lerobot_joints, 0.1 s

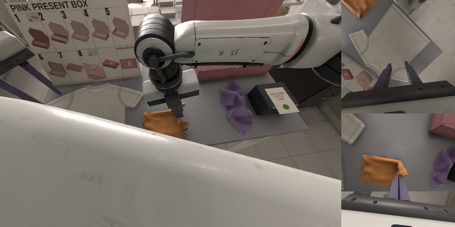R joints 93 -3 -92 100 -89 99 -100, 332 41 888, 8 -19 -98, 38 -90 21, 2. L joints 118 108 -99 129 -84 110 -84, 252 451 943, 0 -1 -100, -96 29 0, 46. Torso joints 313. Base. Head 15 62. Camera 132 17 1263, 45 12 -88, 26 -97 0
{"right_j1.pos": 93.1, "right_j2.pos": -2.5, "right_j3.pos": -92.0, "right_j4.pos": 100.4, "right_j5.pos": -89.3, "right_j6.pos": 99.0, "right_j7.pos": -100.3, "right_grip.pos": 2, "left_j1.pos": 118.4, "left_j2.pos": 107.9, "left_j3.pos": -98.7, "left_j4.pos": 128.9, "left_j5.pos": -84.4, "left_j6.pos": 109.6, "left_j7.pos": -83.8, "left_grip.pos": 36, "t1.pos": 313.5, "forward.pos": 0.0, "left.pos": 0.0, "turn_left.pos": 0.0, "pan.pos": 15.0, "tilt.pos": 62.1}

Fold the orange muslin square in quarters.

{"right_j1.pos": 93.3, "right_j2.pos": -2.6, "right_j3.pos": -92.5, "right_j4.pos": 100.2, "right_j5.pos": -89.1, "right_j6.pos": 98.5, "right_j7.pos": -100.5, "right_grip.pos": 0, "left_j1.pos": 120.7, "left_j2.pos": 108.1, "left_j3.pos": -100.9, "left_j4.pos": 128.9, "left_j5.pos": -85.0, "left_j6.pos": 110.1, "left_j7.pos": -83.9, "left_grip.pos": 36, "t1.pos": 314.7, "forward.pos": 0.0, "left.pos": 0.0, "turn_left.pos": 0.0, "pan.pos": 15.0, "tilt.pos": 62.1}
